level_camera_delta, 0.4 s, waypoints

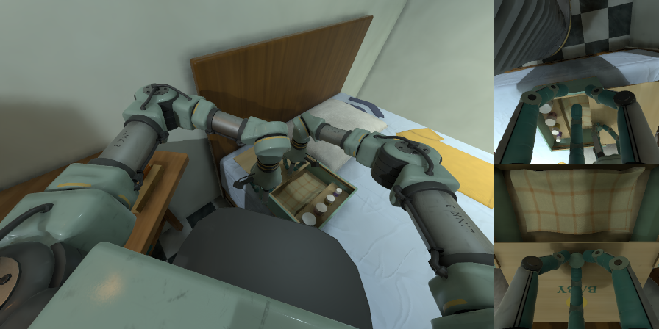R 195 583 457, 0 100 0, -99 0 -15, 22, tips 0 -20 147, 17 10 147, -16 9 148. L 55 489 282, 0 100 0, -85 0 52, 30, tips 0 23 147, 20 -12 147, -20 -11 147. Base. Camera 1208, 0 77 64, 100 0 0

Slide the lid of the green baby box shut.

R561501424500500500483t500507498i491495497m509495495 L500500500500500500501t500500500i500500500m500500500 B500500500
